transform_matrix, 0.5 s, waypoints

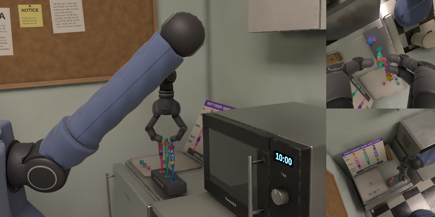R 443 -594 191, 0 5 -100, 12 99 5, 30, tips 0 -27 158, 15 25 160, -15 26 160. Base. Camera -1040 -617 597, 98 2 -18, 1 -100 -5
matrix: -0.993 0.118 0.002 0.443 0.118 0.992 0.054 -0.594 0.004 0.054 -0.999 0.191; gripper: 0.030; thumb: 0.000 -0.027 0.158; index: 0.015 0.025 0.160; middle: -0.015 0.026 0.160
base: 0.000 0.000 0.000

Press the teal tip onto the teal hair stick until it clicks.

matrix: -0.993 0.118 0.000 0.452 0.118 0.993 0.004 -0.594 0.001 0.004 -1.000 0.154; gripper: 0.042; thumb: 0.000 -0.033 0.158; index: 0.015 0.032 0.160; middle: -0.015 0.032 0.160
